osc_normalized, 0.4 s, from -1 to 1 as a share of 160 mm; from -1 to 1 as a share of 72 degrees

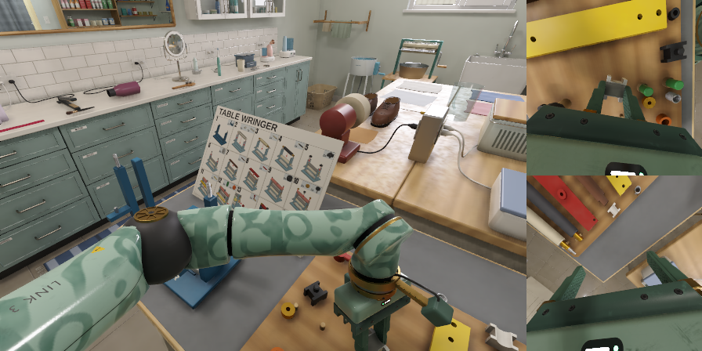R 499 -462 288, -1 0 -100, 87 50 -1, 110. L 411 -132 62, -21 -15 -97, -57 82 0, 31. Base. Head 8 33. Camera 185 13 520, 83 12 -55, 15 -99 0

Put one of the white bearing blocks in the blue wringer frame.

[0.000, 0.000, 0.000, 0.000, 0.000, 0.000, -1.00, 0.066, 0.053, 0.565, -0.003, 0.001, 0.204, 1.00, 0.000, 0.000, 0.000, 0.000, 0.000]
